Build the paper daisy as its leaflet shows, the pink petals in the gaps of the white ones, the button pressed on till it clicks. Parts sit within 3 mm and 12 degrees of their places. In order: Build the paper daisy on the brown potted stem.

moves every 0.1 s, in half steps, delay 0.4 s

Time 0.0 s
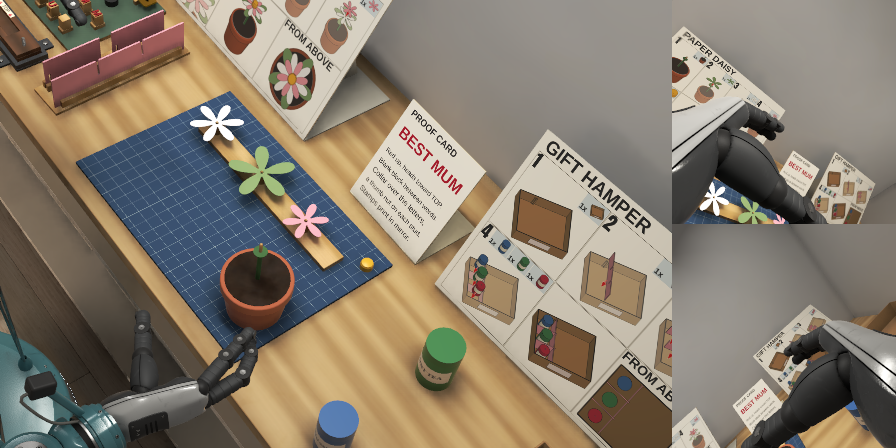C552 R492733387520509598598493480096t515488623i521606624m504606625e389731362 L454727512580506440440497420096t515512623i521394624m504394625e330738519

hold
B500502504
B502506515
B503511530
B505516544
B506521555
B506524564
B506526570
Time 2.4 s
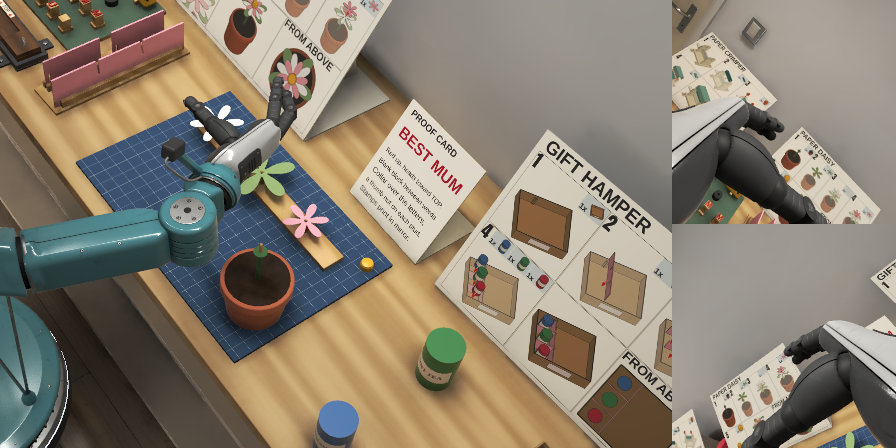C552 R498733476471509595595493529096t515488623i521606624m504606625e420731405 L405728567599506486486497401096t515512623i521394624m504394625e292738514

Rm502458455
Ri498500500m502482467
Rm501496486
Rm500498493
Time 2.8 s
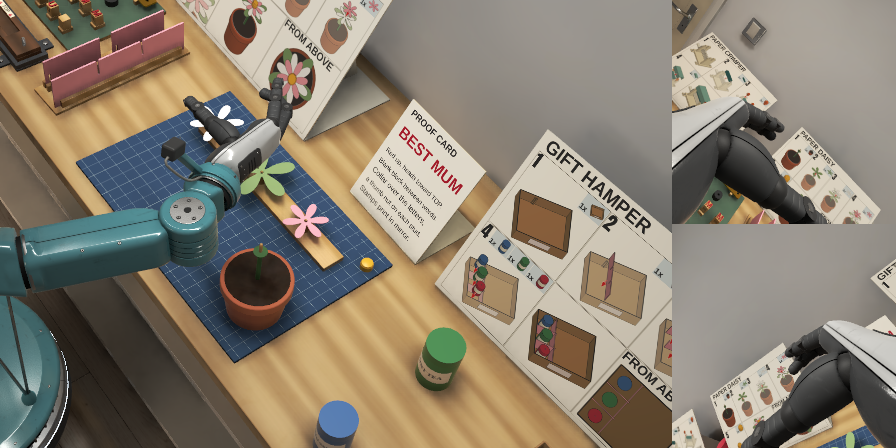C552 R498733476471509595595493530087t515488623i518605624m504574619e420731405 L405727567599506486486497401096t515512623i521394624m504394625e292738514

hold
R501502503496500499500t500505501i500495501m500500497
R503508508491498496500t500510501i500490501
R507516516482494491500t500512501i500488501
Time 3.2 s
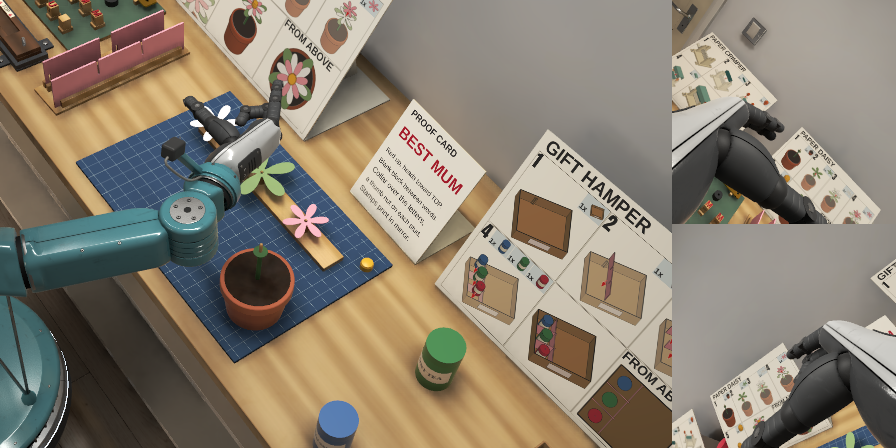C552 R498733476471509595595493529072t515488623i516605624m506544578e420731405 L405727567599506486486497401096t515512623i521394624m504394625e292738514

R510522523475492488500t500513500i500487500
R512526529471492486500t500512500i500488500
R512528530469492486500t500504500i500495500
R512528530467492485500t500515500i500485500m500500498
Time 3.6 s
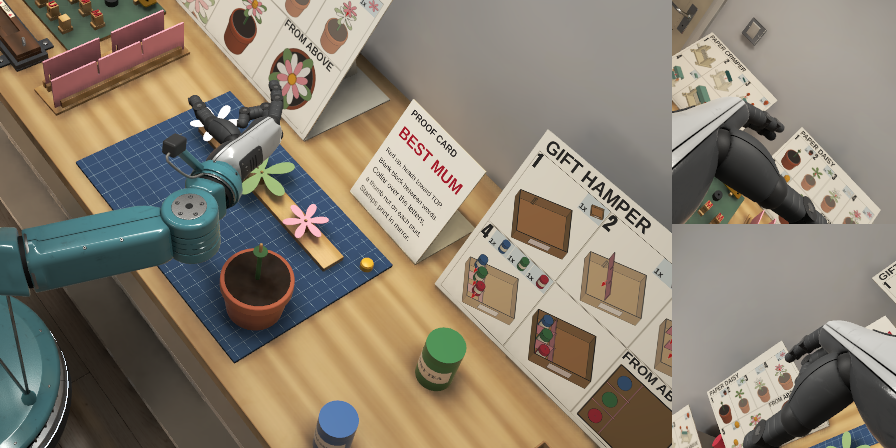C552 R499735478470516594594492532057t515497624i516595625m506544574e422731404 L405727567599506486486497401096t515512623i521394624m504394625e292738514

R511528532467490485500t500504500i500498500m500499500
R511530532467490485500t500512499i500489499m500500499
R513534533467492485500t500497500i500505500m500500501
R511534532467492485500
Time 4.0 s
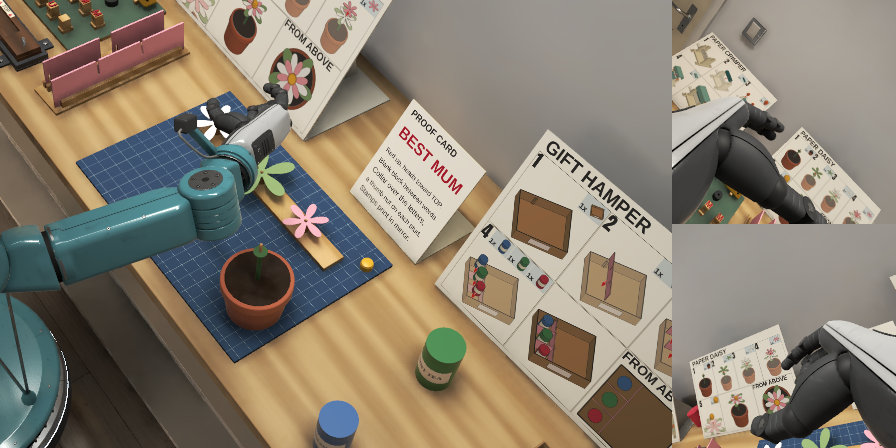C552 R501741483467536587592490539042t515507624i516585625m506544574e429728402 L405727567599506486486497401096t515512623i521394624m504394625e292738514

R512536530469492486500
R511538532469492486500
R511540532467492485500
R511540532467492485500
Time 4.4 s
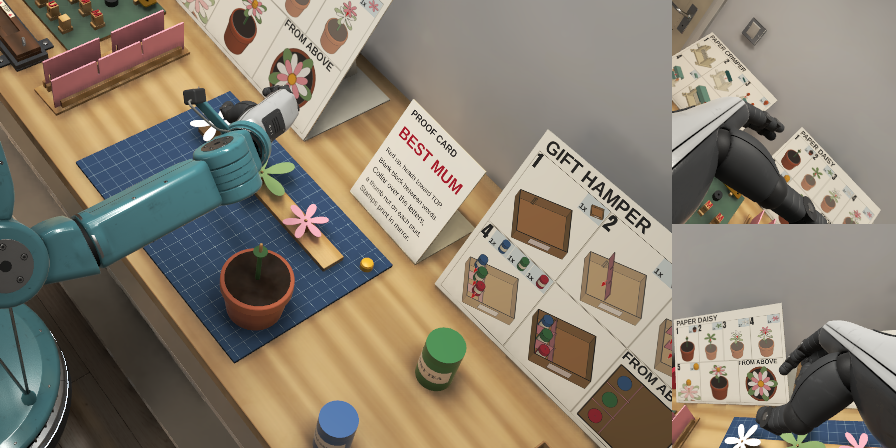C552 R504749490467562571587491548034t515513624i515581625m506543574e442723400 L405727567599506486486497401096t515512623i521394624m504394625e292738514

R510542530467492485500
R508542529467492485500
R507542526467490485500
R506544524468492483500
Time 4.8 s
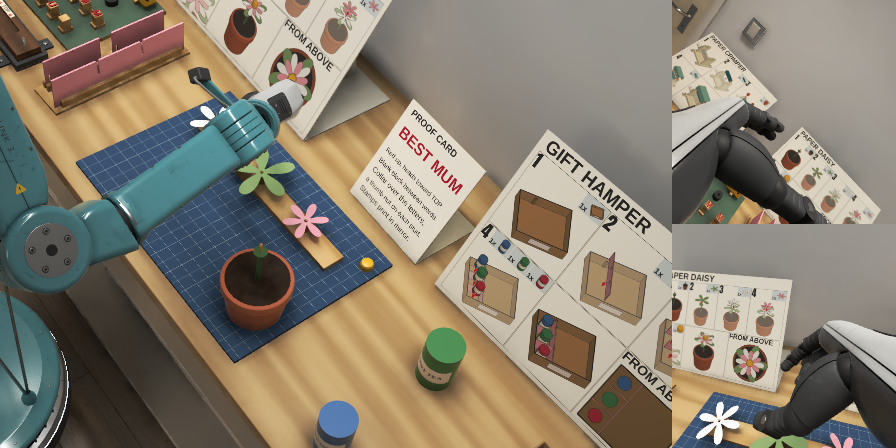C552 R506757495470578555583493555037t515511625i515583625m506543574e449721402 L405727567599506486486497401096t515512623i521394624m504394625e292738514

R505548519471496482500
R501552518472498478500
R501554513473500476500
R498554510474500474500
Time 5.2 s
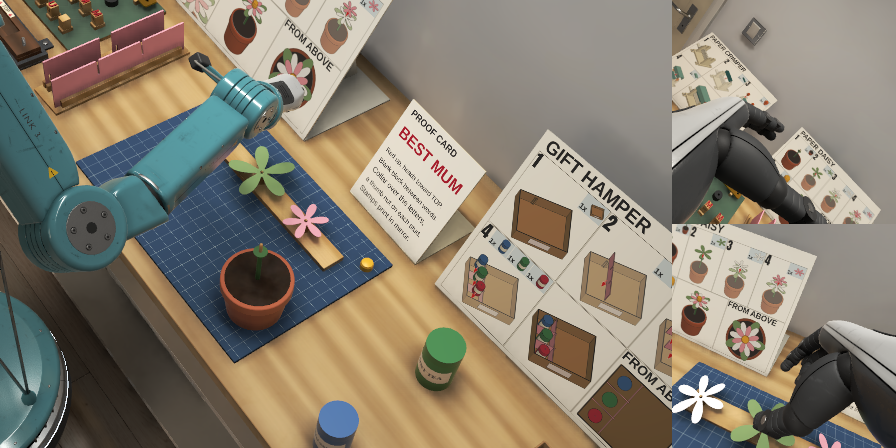C552 R508767501476591533579498562037t515511625i515583625m506543574e457721409 L405727567599506486486497401096t515512623i521394624m504394625e292738514

R497552507475500475500
R496546505478500478500
R499534504485502483500
R499520502491502490500
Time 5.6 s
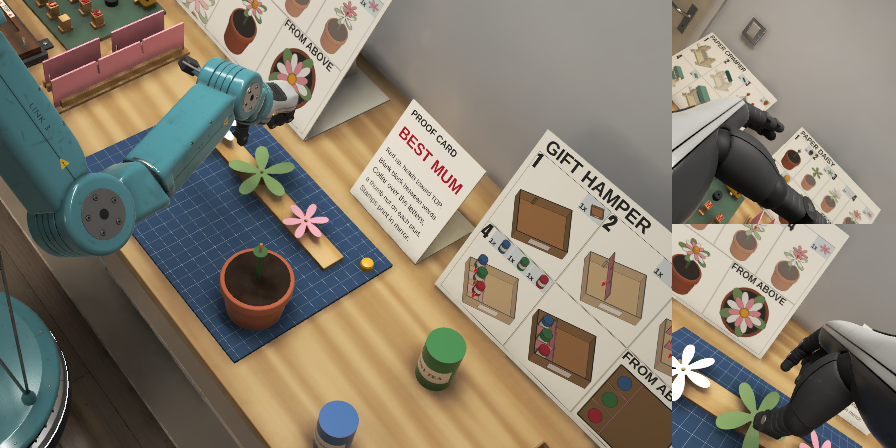C552 R508780503493599511578498563037t515511625i515583625m506543574e457727419 L405727567599506486486497401096t515512623i521394624m504394625e292738514

R500508500495500496500
hold
R500500500
hold
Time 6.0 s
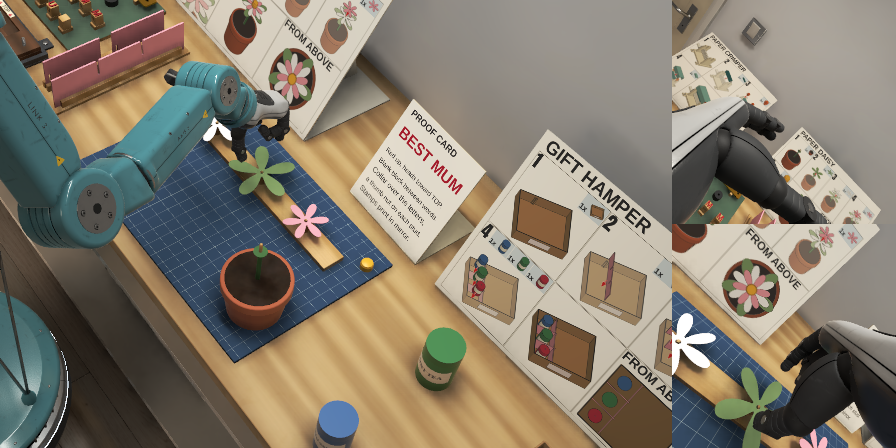C552 R508787504505600499578497563037t515511625i515583625m506543574e454731424 L405727567599506486486497401096t515512623i521394624m504394625e292738514

R498508499
R499522497
R498538495
R500544496
R500542496
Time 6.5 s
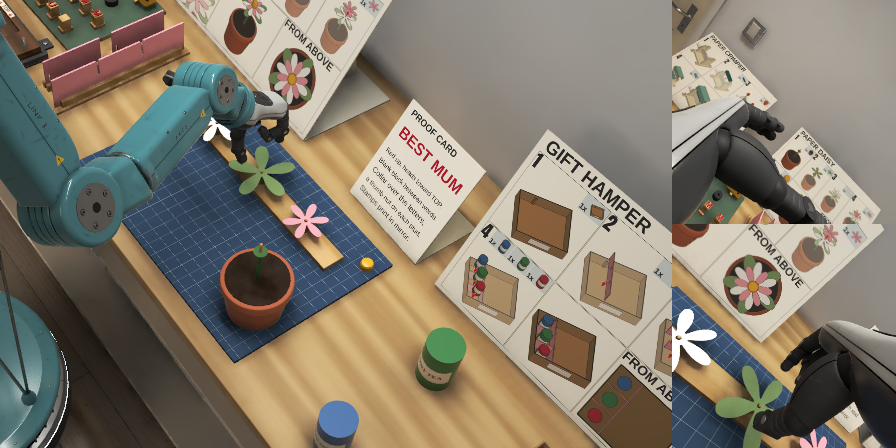C552 R508788504506600498578497563037t515511625i515583625m506543574e453732425 L405727567599506486486497401096t515512623i521394624m504394625e292738514

R501534498
R501522498
R500510500
hold
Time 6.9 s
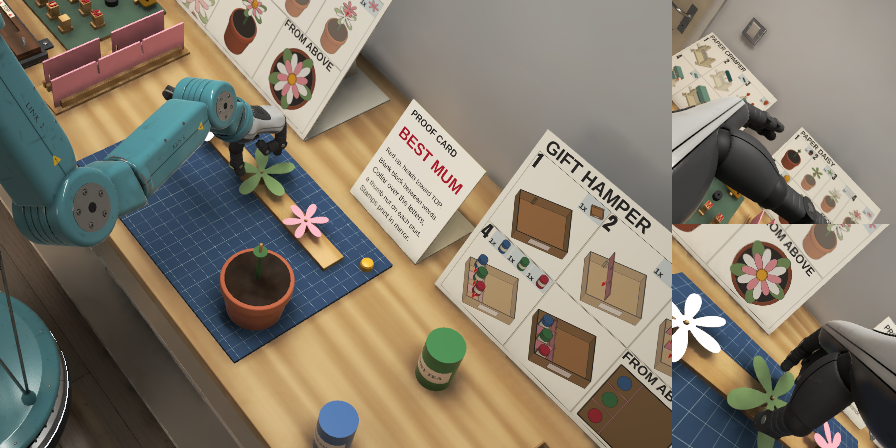C552 R508797503506600498578497563037t515511625i515583625m506543574e451733426 L405727567599506486486497401096t515512623i521394624m504394625e292738514

R500500500
hold
hold
hold
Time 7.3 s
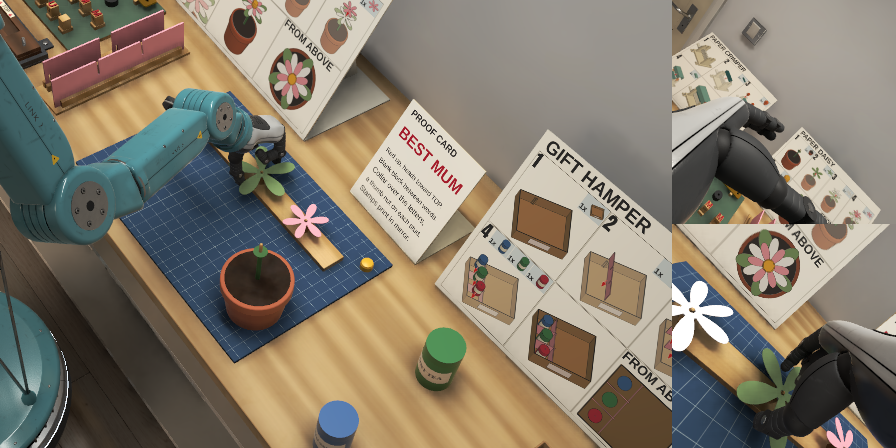C552 R508800502506600498578497563037t515511625i515583625m506543574e451734427 L405727567599506486486497401096t515512623i521394624m504394625e292738514

R501500498
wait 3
Rt500506500i500495500
Rt500511500i500489500
Rt500512500i500488500
Rt500511500i500489500
Rt500500499i500499500m500500499
Ri500500499
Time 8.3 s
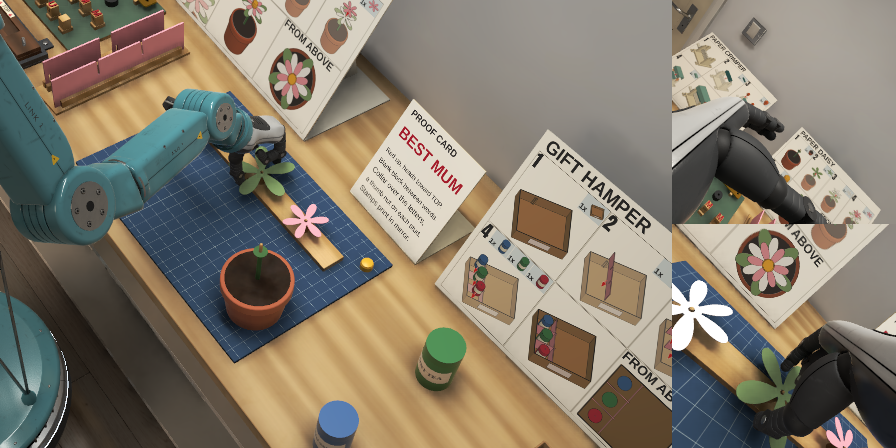C552 R508800502506600498578497563033t515514625i515580625m506543574e451734427 L405727567599506486486497401096t515512623i521394624m504394625e292738514

Rm500500499
Rt500502500i500498500m500500499
hold
hold
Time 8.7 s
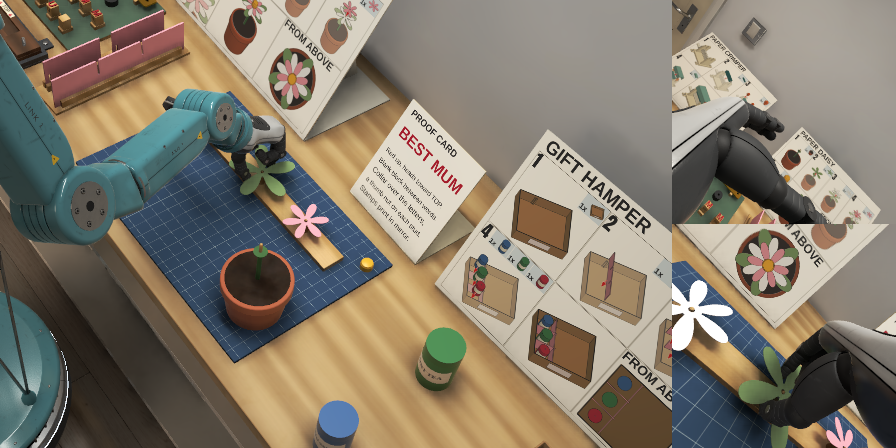C552 R508800502506600498578497563019t515523625i515571626m506543574e451734427 L405727567599506486486497401096t515512623i521394624m504394625e292738514

hold
R501478498
R501458492500504500500
R501448475500514500500
R502446458498524499500
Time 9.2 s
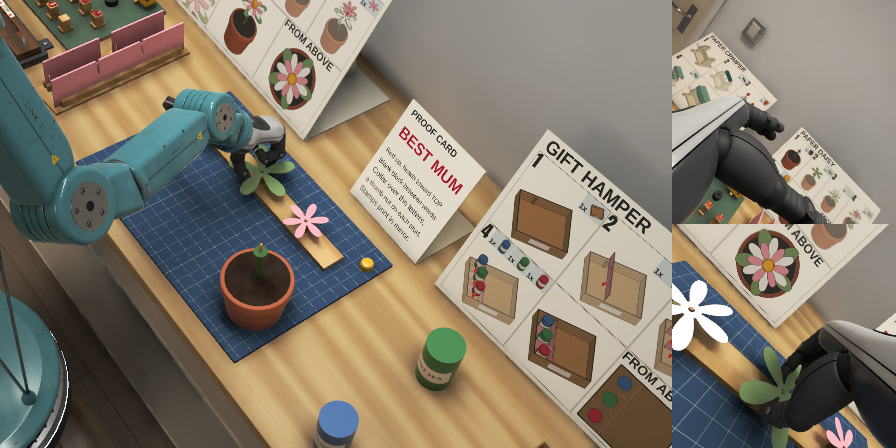C552 R508800502506600498578497563020t515522624i516570625m506543573e451734427 L405727567599506486486497401096t515512623i521394624m504394625e292738514

R501442442496530499500
R501440434496534499500e485490462
R502438430496536500500
R502438430496538500500
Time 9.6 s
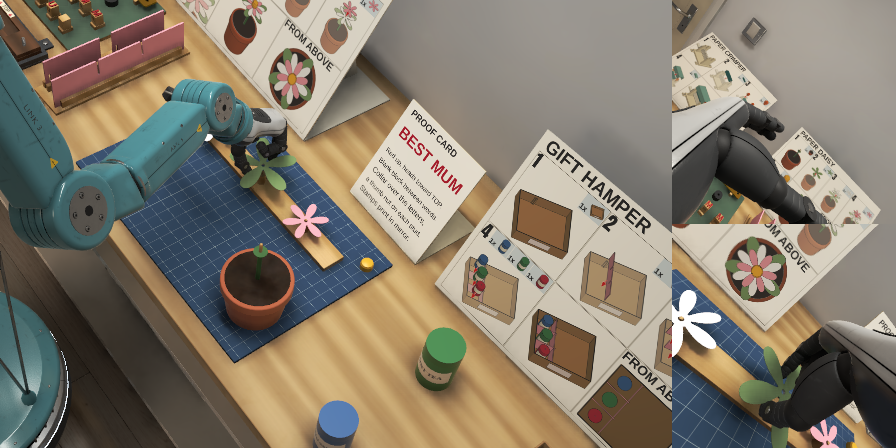C552 R509791499506600498582497557020t515523624i516570626m506543573e450733422 L405727567599506486486497401096t515512623i521394624m504394625e292738514

R501440432496538499500
R501444432496536499500
R503454428496534500500
R504462426496532500500
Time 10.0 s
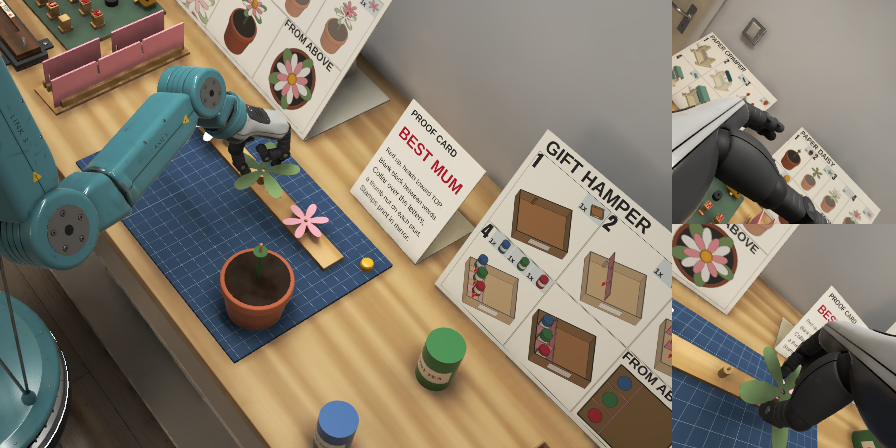C552 R509778485505600494593497536020t515523624i516570626m506543573e446731414 L405727567599506486486497401096t515512623i521394624m504394625e292738514

R504474420497530501500
R504482413497528501500
R503490411496526499500e474486464
R503496417496524499500
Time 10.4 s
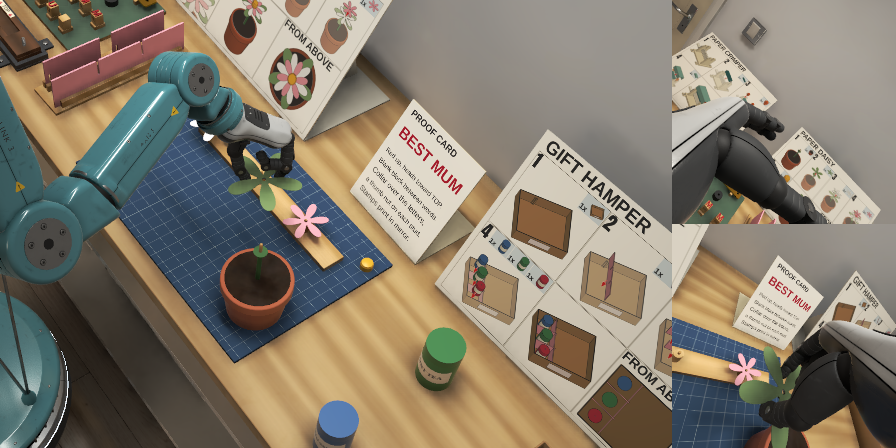C552 R509767470504600491599497511020t515523624i516570626m506543573e443729410 L405728567599506486486497401096t515512623i521394624m504394625e292738514

R503508443498518499500
R501518470
R500516489498504499500
hold
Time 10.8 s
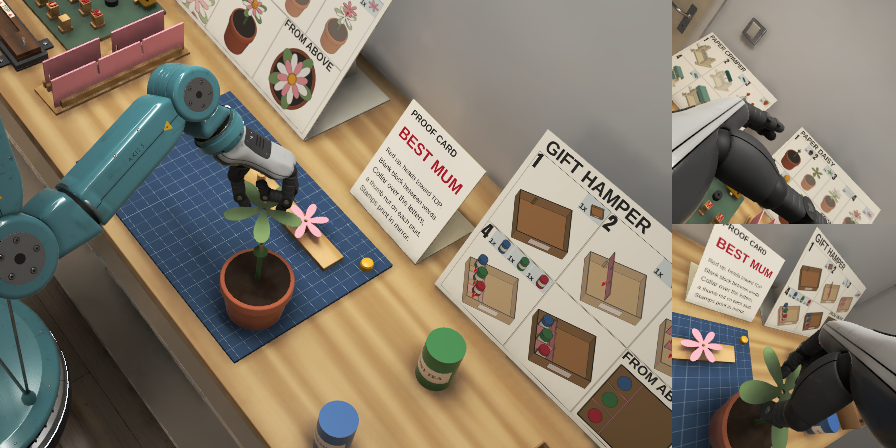C552 R510764454502599489600497493020t515523624i516570626m506543573e439728404 L405728567599506486486497401096t515512623i521394624m504394625e292738514

hold
hold
R502502501
R501506503
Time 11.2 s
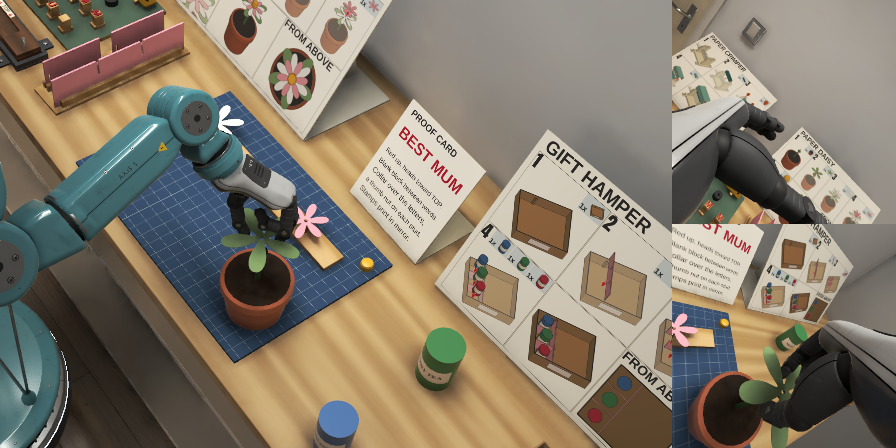C552 R510766445502599488599497484020t515523624i516570626m506543573e435727402 L405727567599506486486497401096t515512623i521394624m504394625e292738514

R501508503
R499508502
R500506500
R500506500
R499506497
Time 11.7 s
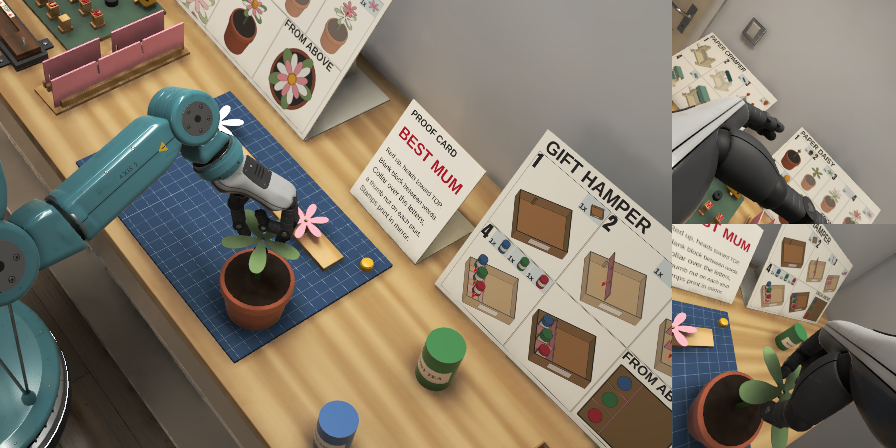C552 R511767446502599488599497484020t515523624i516570626m506543573e435728402 L405727567599506486486497401096t515512623i521394624m504394625e292738514

hold
R500502500
R501502503
hold
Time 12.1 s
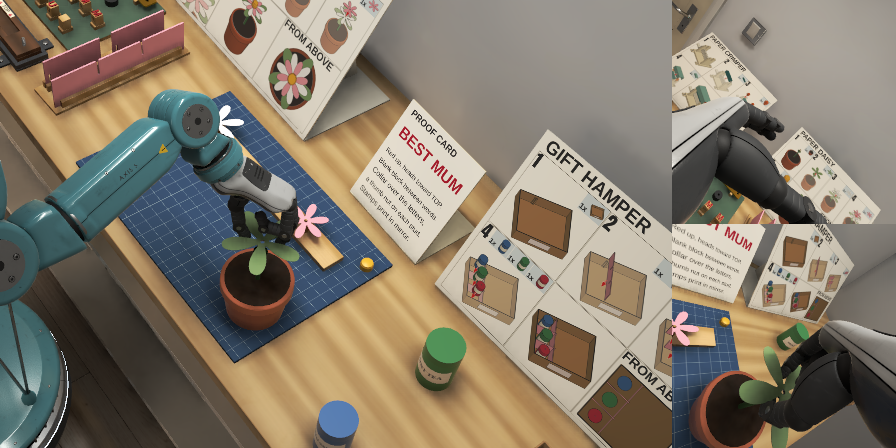C552 R511768446502599488599496484020t515523624i516570626m506543573e434728402 L405727567599506486486497401096t515512623i521394624m504394625e292738514

R501502498
R499504497i500498500
R500506500
hold
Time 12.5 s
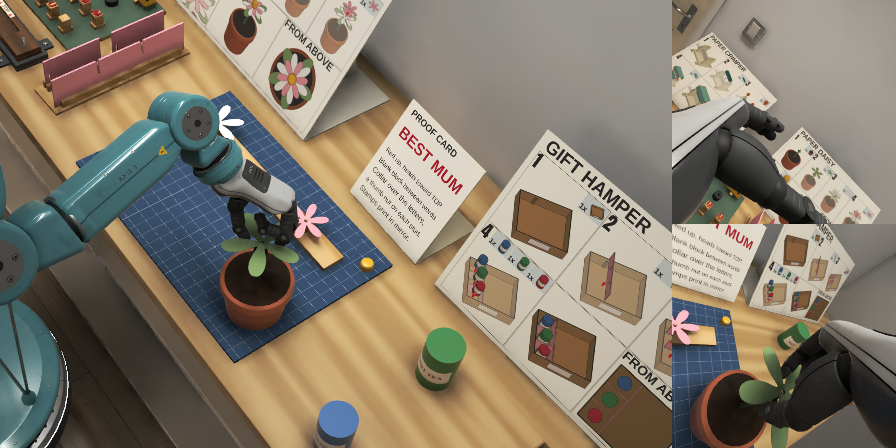C552 R511769446502599488599497484020t515523624i516570626m506543573e434728403 L405727567599506486486497401096t515512623i521394624m504394625e292738514

Rt500501500
hold
hold
R498494499505500504500t500501500
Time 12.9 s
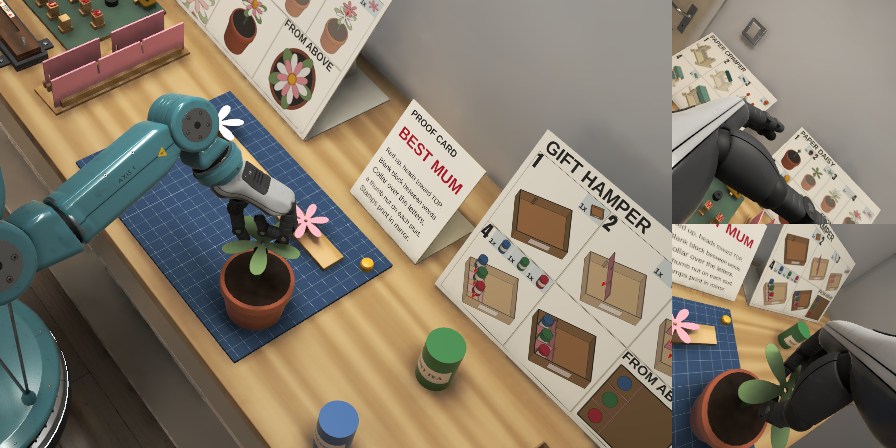C552 R510769446502599488599497484019t515523624i516569626m506543573e434728403 L405727567599506486486497401096t515512623i521394624m504394625e292738514

R498490499510500508500
R501492498511500511500i500499500
R501498498511500511500t500501500
R501500498512500509500
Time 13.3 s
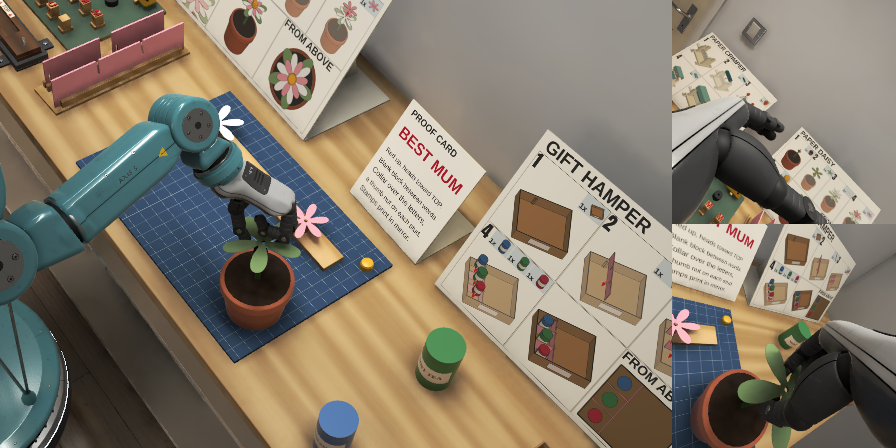C552 R511770446502599488599497484018t515523624i516569626m506543573e434728403 L405727567599506486486497401096t515512623i521394624m504394625e292738514

R501500498510500508500i500498500
R500502500506500507500t500501500
R500504500505500504500
R500506500t500502500
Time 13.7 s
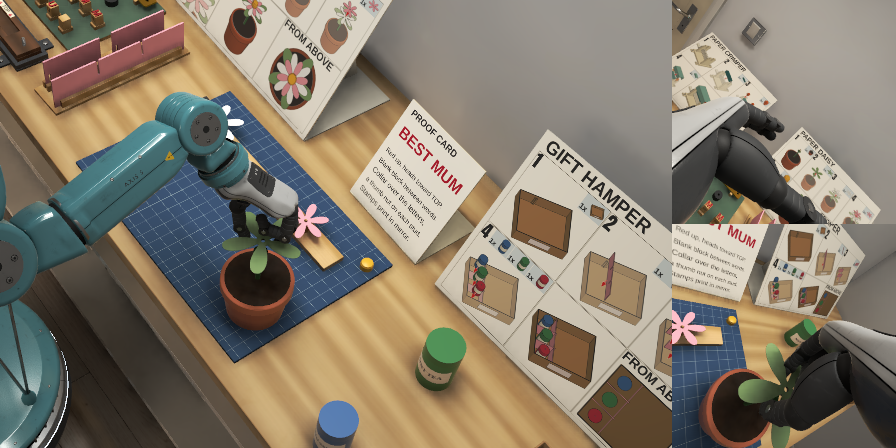C552 R510768446495600495599504484018t515524624i516569626m506543573e435727402 L405727567599506486486497401096t515512623i521394624m504394625e292738514

R500506500
R500504500
R499504497i500498500
R500504500
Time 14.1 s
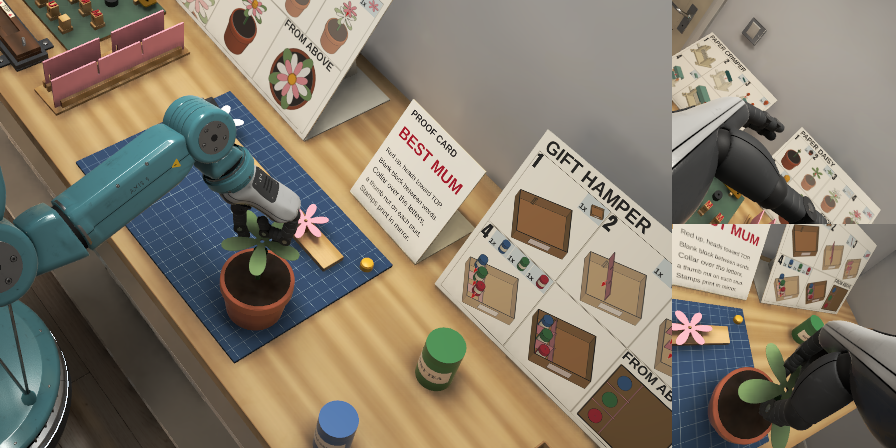C552 R510769446490599501598510485017t515524624i516568626m506543573e435727402 L405728567599506486486497401096t515512623i521394624m504394625e292738514

hold
hold
R500502500t500502500
R500504500
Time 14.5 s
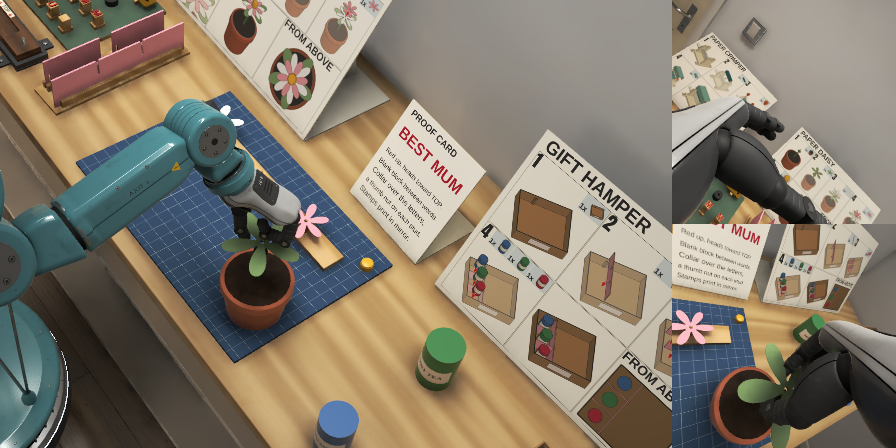C552 R510770446490599501598510485016t516525624i516568626m506543573e434727402 L405727567599506486486497401096t515512623i521394624m504394625e292738514

R500506500
hold
hold
hold
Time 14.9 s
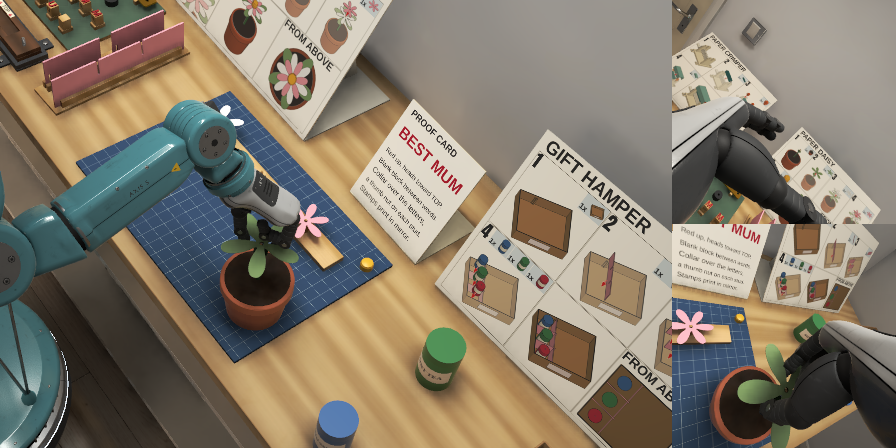C552 R510770446490600501598510485016t515524625i516567626m506543573e434727402 L405727567599506486486497401096t515512623i521394624m504394625e292738514

R500506500t500501500i500499500
R500512500t500501500i500499500
R500512500t500499500i500501500
R500508500t500498500i500502500
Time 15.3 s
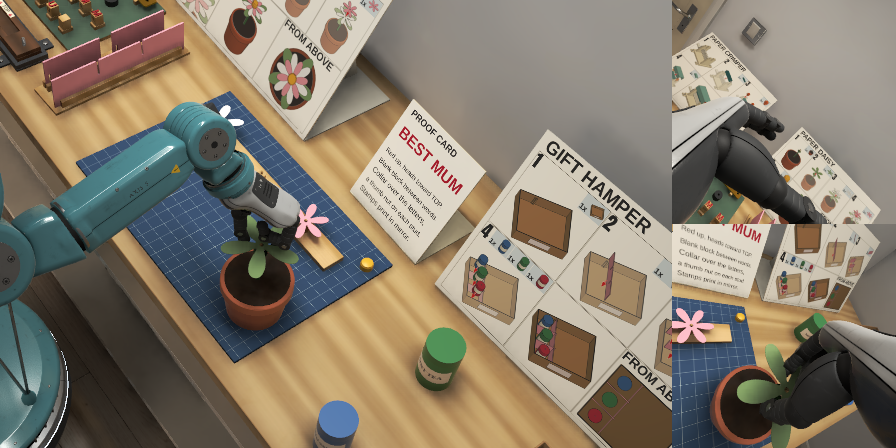C552 R510771446490599501598510485016t515525625i516567626m506543573e434728402 L405727567599506486486497401096t515512623i521394624m504394625e292738514

Rt500497500i500503500
R500502500t500497500i500503500
Rt500492500i500508500m500500501
Rt500488499i500512499
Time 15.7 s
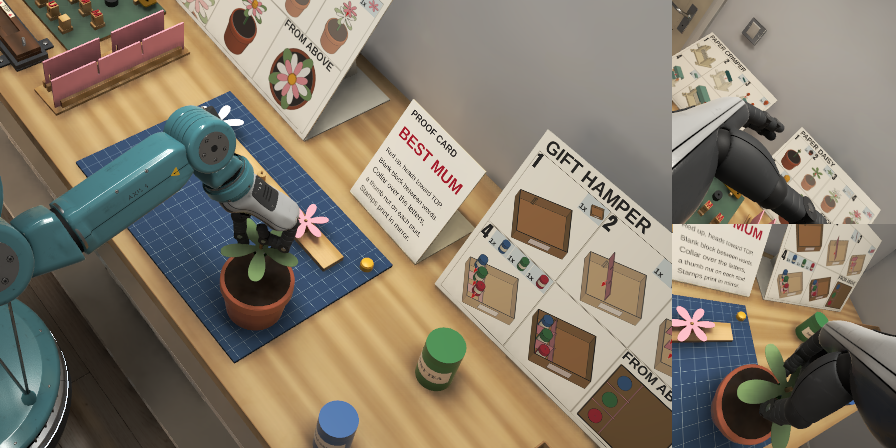C552 R510773446490599501598510485017t515524625i516568626m506543573e434728403 L405727567599506486486497401096t515512623i521394624m504394625e292738514

Rt500487499i499513499m500500501
Rt500492500
hold
hold
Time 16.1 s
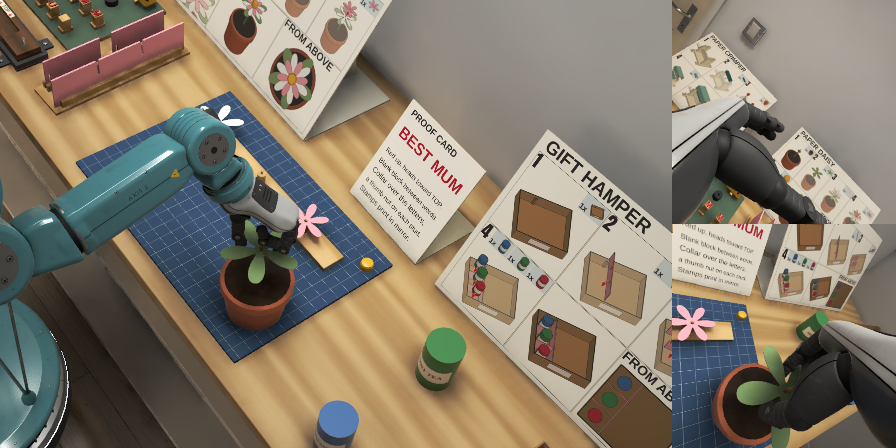C552 R510773446490599501598510485024t515520625i516573626m506543573e434728403 L405727567599506486486497401096t515512623i521394624m504394625e292738514

R500480500e507492492
R499460502e513488490
R498452506503500499500
R495458513508502497500
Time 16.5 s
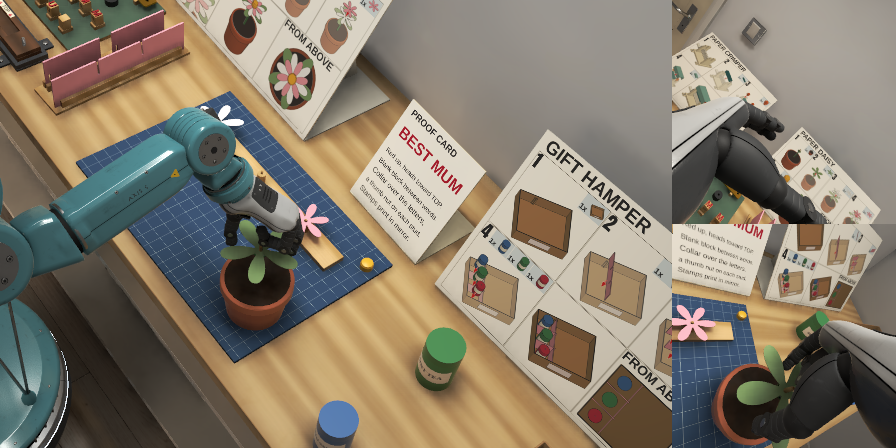C552 R510773446490599501598510485042t515507624i515585625m506543574e434728403 L405727567599506486486497401096t515512623i521394624m504394625e292738514

R491476527516504493500
R488494540525506491500
R485504548530506488500
R482506551533508487500
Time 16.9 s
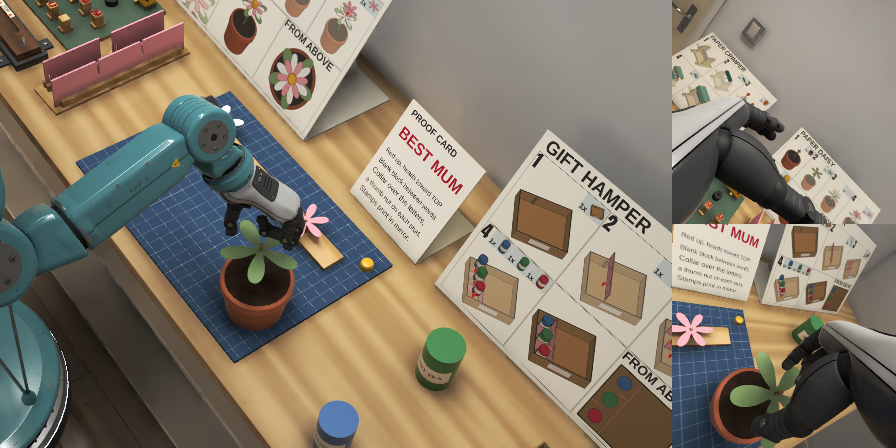C552 R510765447491600502598509485042t515507625i515586625m506543574e435727401 L405727567599506486486497401096t515512623i521394624m504394625e292738514

R481508553534508486500
R481512557531508487500
R480518565524508488500e459522533
R479524574516508491500e478518532
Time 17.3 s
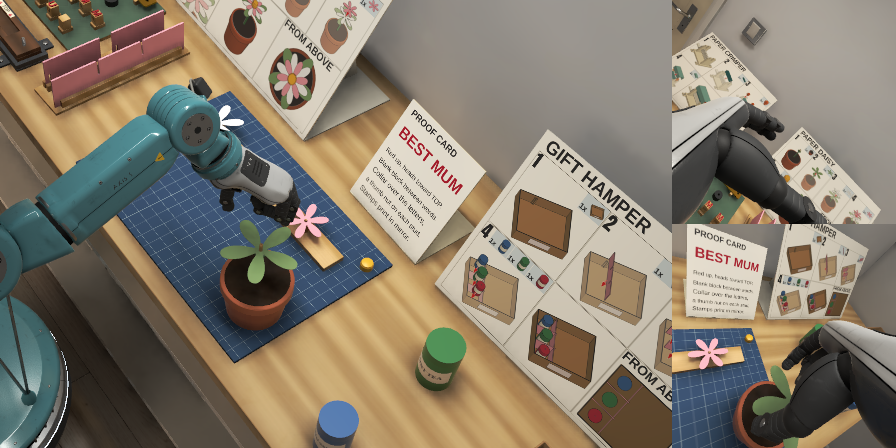C552 R508764455497598518598506482042t515507625i515586625m506543574e429730404 L405728567599506486486497401096t515512623i521394624m504394625e292738514

R479532584501506498500e509520542
R478538592486506503500e531526562
R478542597477508504500e544526574
R477542596476508506500e545522581
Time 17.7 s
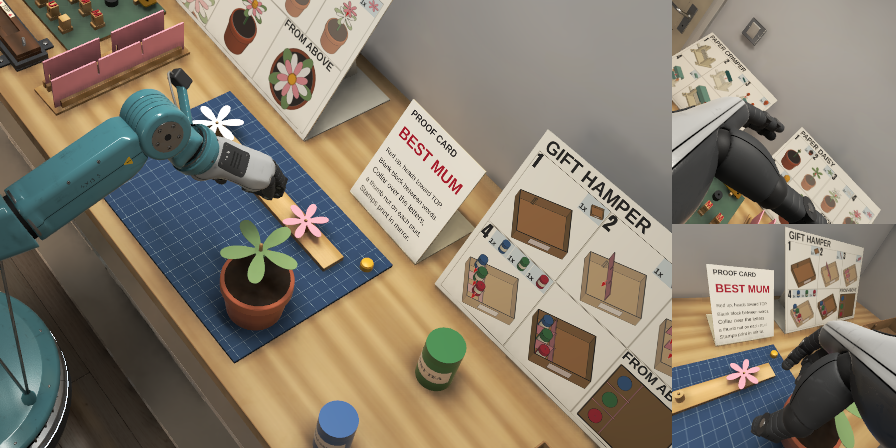C552 R504767470509591540597501477042t515507625i515586625m506543574e418736413 L405728567599506486486497401096t515512623i521394624m504394625e292738514

R477542594478506506500e548516584
R477544594478506506500e549510588
R479544595476506506500e553502594
R478542597478506506500e551494598
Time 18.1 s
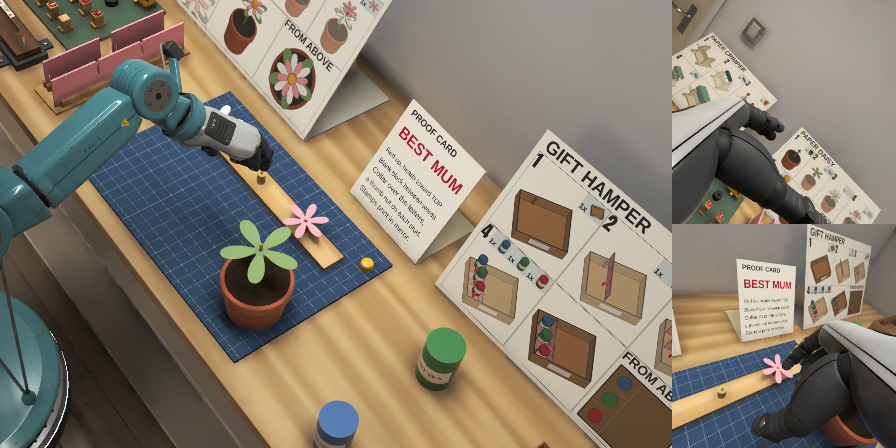C552 R499775489509595530596499471042t515507625i515586625m506543574e426741427 L405727567599506486486497401096t515512623i521394624m504394625e292738514

R478540592480504507500e552484596
R480538582481504505500e541480596
R486528561485504505500e521482582
R489520543490504503500
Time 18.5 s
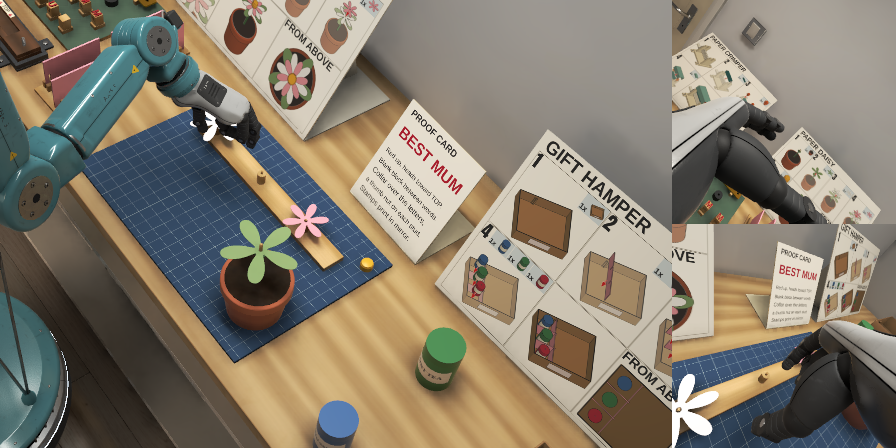C552 R495783506507599515595498468042t515507625i515586625m506543574e433742442 L405727567599506486486497401096t515512623i521394624m504394625e292738514

R494510521
hold
hold
R502516501
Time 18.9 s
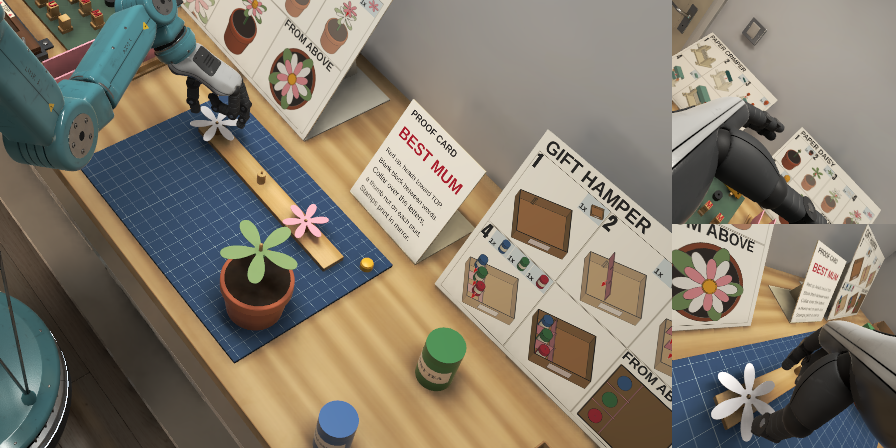C552 R491792524504600500593497464042t515507625i515586625m506543574e441738464 L405728567599506486486497401096t515512623i521394624m504394625e292738514

R504532501499500502500
R502534501
R500528500
R500516500
